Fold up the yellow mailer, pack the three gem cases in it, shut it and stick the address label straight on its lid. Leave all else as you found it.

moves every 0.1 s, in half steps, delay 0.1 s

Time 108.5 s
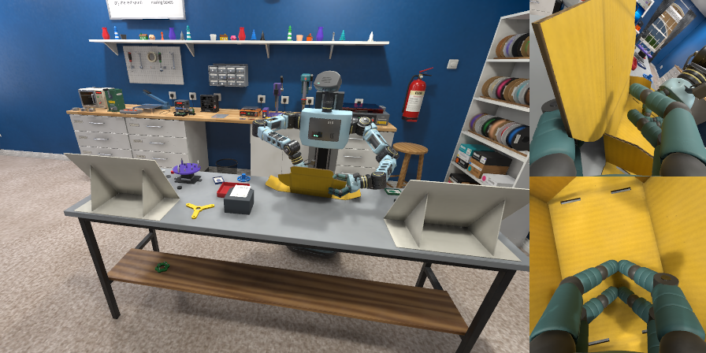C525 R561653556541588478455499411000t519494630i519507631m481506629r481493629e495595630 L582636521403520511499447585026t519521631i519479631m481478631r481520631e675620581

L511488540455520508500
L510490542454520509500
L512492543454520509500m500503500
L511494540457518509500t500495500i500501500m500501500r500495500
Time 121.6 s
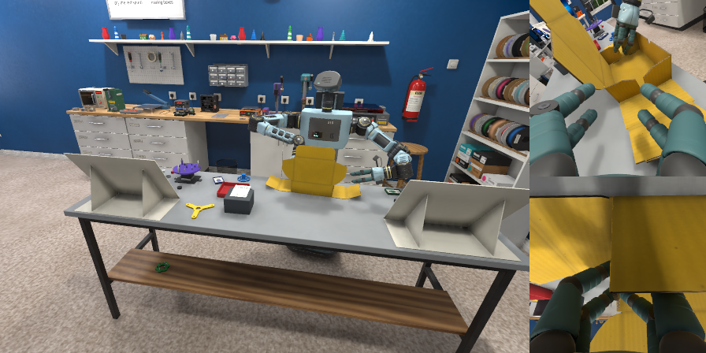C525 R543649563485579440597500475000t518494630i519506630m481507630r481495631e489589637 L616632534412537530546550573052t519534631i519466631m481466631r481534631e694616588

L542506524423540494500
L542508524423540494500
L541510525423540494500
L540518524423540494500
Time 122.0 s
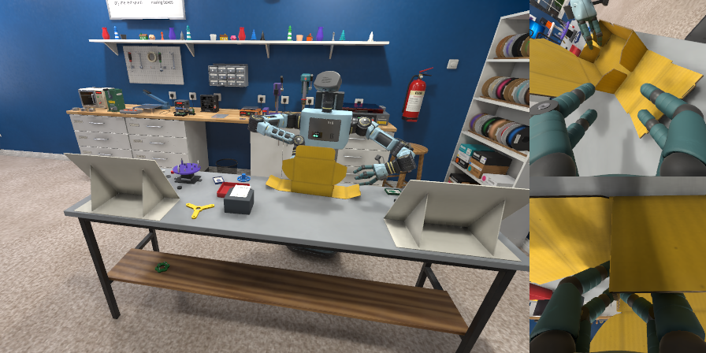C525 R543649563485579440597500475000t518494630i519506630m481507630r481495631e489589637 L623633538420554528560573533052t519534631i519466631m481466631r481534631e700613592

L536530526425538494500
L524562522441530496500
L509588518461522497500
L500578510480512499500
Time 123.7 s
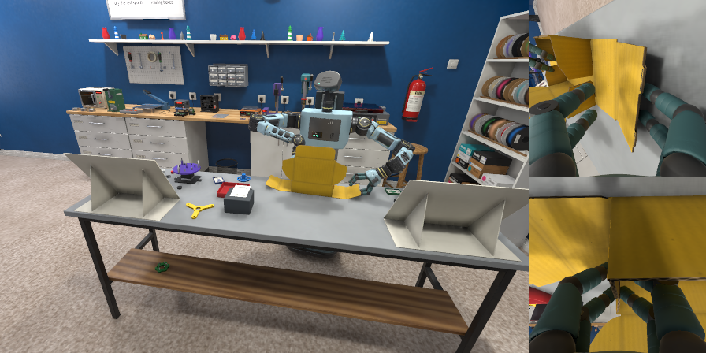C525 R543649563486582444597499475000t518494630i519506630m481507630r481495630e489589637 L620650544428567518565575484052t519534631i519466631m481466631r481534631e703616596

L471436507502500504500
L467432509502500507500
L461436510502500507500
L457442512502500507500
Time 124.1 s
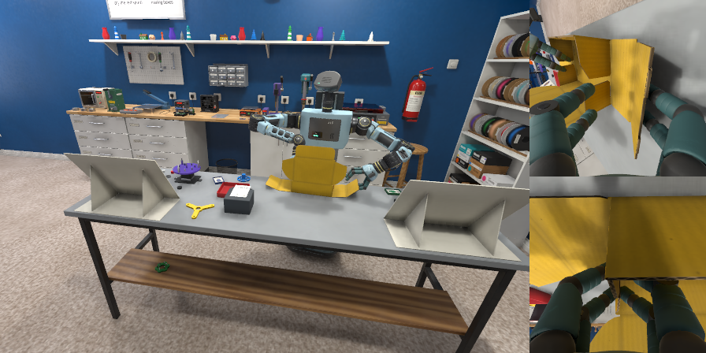C525 R543649563486582445597500475000t518494630i519506630m481507630r481495630e489589637 L615640545426565518563576484053t519534631i519466631m481466631r481534631e702615594

L452452512502502507500
L449458513
L442464515502500507500
L439470515501500506500t500499499
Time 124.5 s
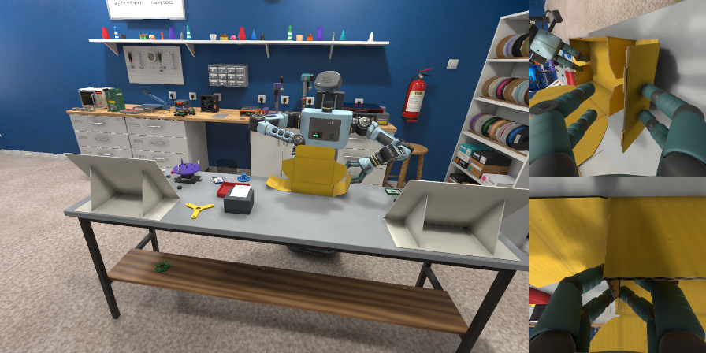C525 R543649563486582445597500475000t518494630i519506630m481507630r481495630e489589636 L607632547424562520561578485053t519535631i519466631m481466631r481535631e698615591

L452480512501500506500
L471490507
Lr500499500
Lt500500501
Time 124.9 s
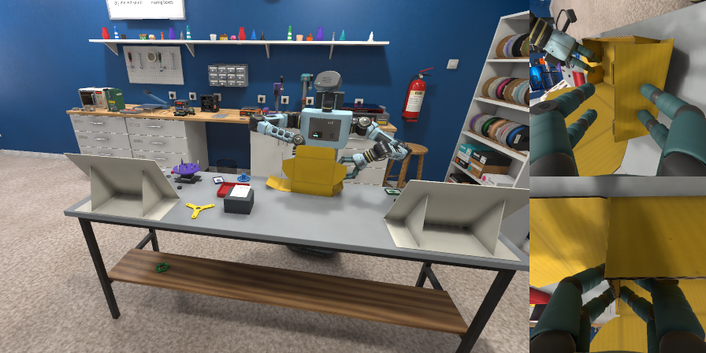C525 R543649563486582445597500475000t518494630i519506630m481507630r481495630e489589636 L601629549423561520559580485052t519534630i519466631m481466631r481534631e695616589

hold
hold
R494516498500502500500 L472496509500500497500
R494516498495502503500 L447492514499498492500t500501500r500501500e472492477
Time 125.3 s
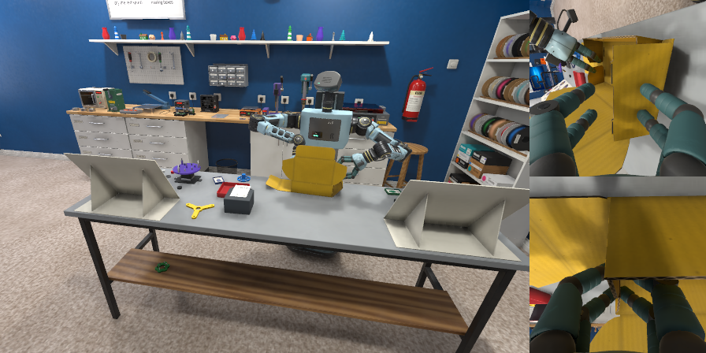C525 R543649563486582444597500475000t518494630i519506630m481507630r481495630e489589637 L600629549423561520559580485051t519533631i519466631m481466631r481533631e695616589

R493516499490502502500 L427492521496498486500
R494516501489500504500 L421498521495500481500
L429506518493500477500
L439516515493500474500
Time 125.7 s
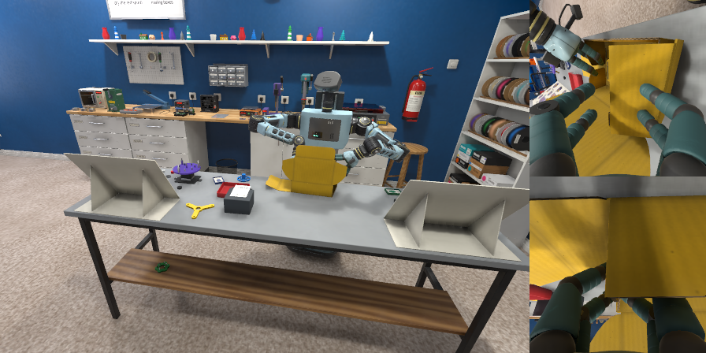C525 R543649563484577439597500475000t518494630i519506630m481507630r481495630e489590637 L589628552429568518566573483051t519533631i519466631m481466631r481533631e687614583

L452526512491500472500t500502500
L457532512491500472500r500502500
L463538511493500474500r500501500
Rt501519490i499470479m499469479r499531479 L470540509495498478500
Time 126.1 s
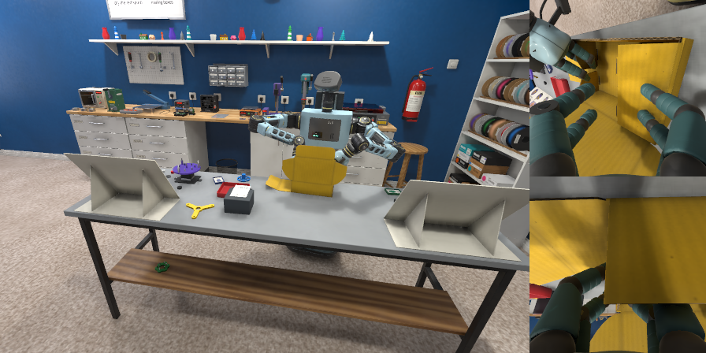C525 R543649563484577438597500475000t518494630i519506630m481507630r481495630e489590637 L582633554441579515577561480052t519534631i519466631m481466631r481534631e678612579

Ri499470479m499469479r499531479 L481530505
Ri499470479m499469479r499531479 L494512501498500496500t500496500i500505500m500505500r500496500
Rt501519489i499470479m499469479r499531479 L513480497503500513500
Ri499470479m499469479r499531479 L530450491507500526500t500495500i500505500m500505500r500495500
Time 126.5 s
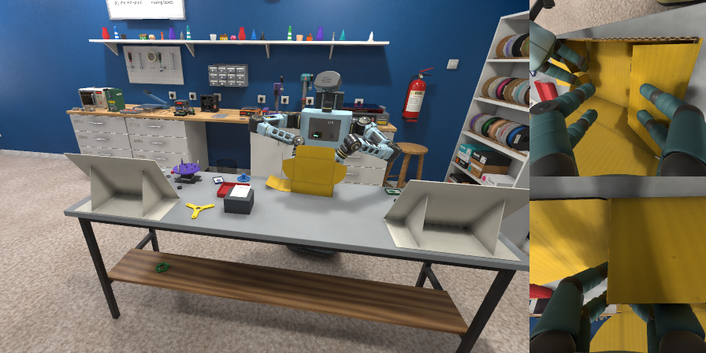C525 R543649563484577438597500475000t518494630i519506630m481507630r481495630e489590637 L580635554445582514580557480046t519530631i519469631m481468631r481530631e676612578

Ri499470479m499469479r499531479 L555442485508500538500t500496500i500507499m500507499r500494500
Ri499470479m499469479r499531479 L576452479510500542500t500487497i500520495m500520495r500481495
Ri499470479m499469479r499531479 L597472475510500539500t500481494i500530490m500530490r500471490
Ri499470479m499469479r499531479 L611490471509500533500t500503501i500497501m500497501r500504501e591508555
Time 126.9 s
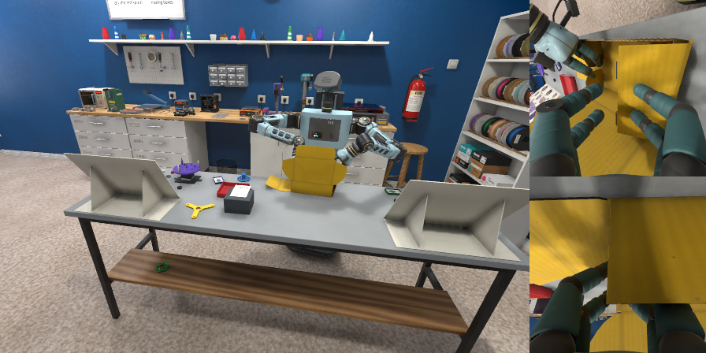C525 R543649563484577438597500475000t519494630i519506630m481507630r481495630e489590637 L590627552429568518566573483018t519518628i519485628m481485628r481515628e688614584

Ri499470479m499469479r499531479 L618508469507500526500t500511503e586500556
Ri499470479m499469479r499531479 L611518471507500521500t500517504
Ri499470479m499469479r499531479 L575516480t500506501i500490502
Ri499470479m499469479r499531479 Lt500501500
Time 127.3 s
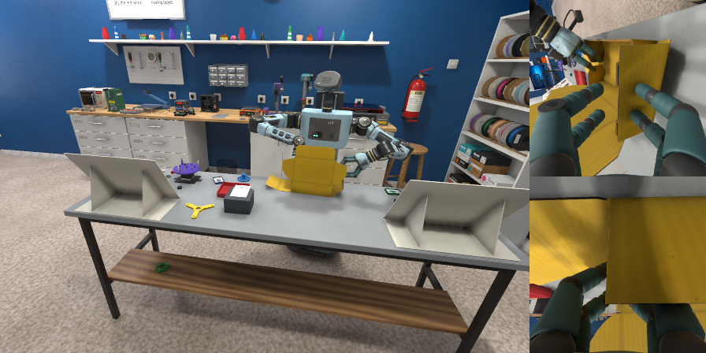C525 R543649563484577438597500475000t519494630i519506630m481507630r481495630e489590637 L607628547421558520556582486040t519530631i519474631m481474631r481527631e700614592

Ri499470479m499469479r499531479 Lt500498500
Ri499470479m499469479r499531479
Ri499470479m499469479r499531479
R499500502500500500500i499470479m499469479r499531479
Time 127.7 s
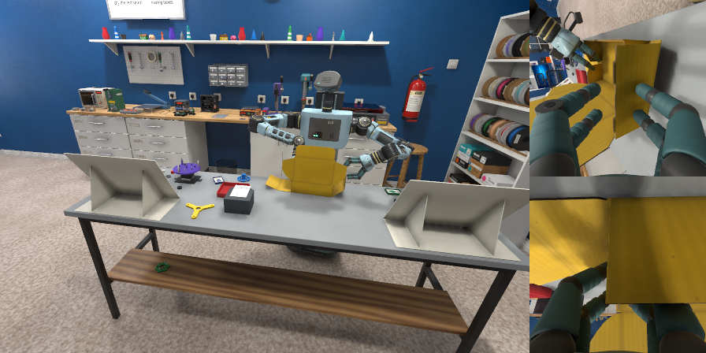C525 R543649563484577438597500475000t519494630i519506630m481507630r481495630e489590637 L609629547421557520556582486040t519528631i519472631m481472631r481528631e700614592

Ri499470479m499469479r499531479
Ri499470479m499469479r499531479
Ri499470478m499469479r499531478
Ri499470478m499469479r499531478
R497506500i499470478m499469478r499531478 L503500503
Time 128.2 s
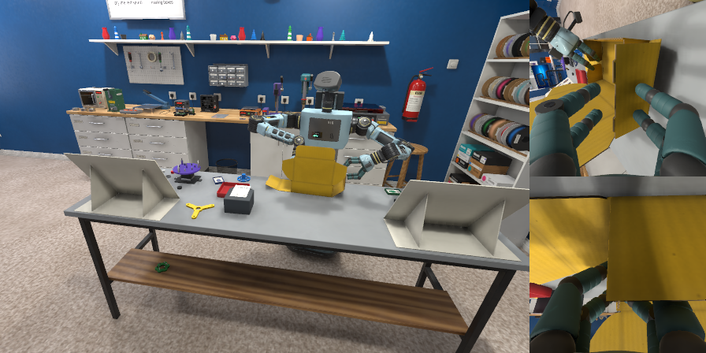C525 R543649563484577438597500475000t519494630i519506630m481507630r481495631e489590637 L609629547421557520556582486040t519528631i519472631m481472631r481528631e700614593

R497514500503500500500i499470479m499469479r499531478 L506500502499500502500
R496518499506502499500i499470479m499469479r499531478 L524512499499500504500
Ri499470479m499469479r499531479 L549532490501500506500
Ri499470479m499469479r499531479 L551564487501500506500
